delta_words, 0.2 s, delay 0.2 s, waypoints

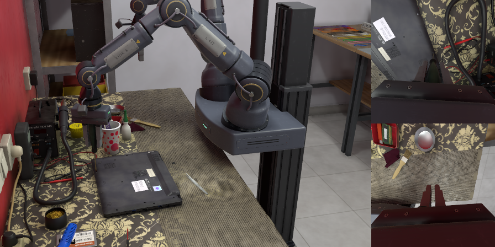R -186 515 1837, 0 100 0, -24 0 97, 8. L -283 621 1240, 0 100 -1, -99 0 15, 26. Base. Camera 747, 0 41 91, 100 -1 0

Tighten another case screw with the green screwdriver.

R right 0 open 1 L down 2 away 2 cw 53 close 26 B499500500
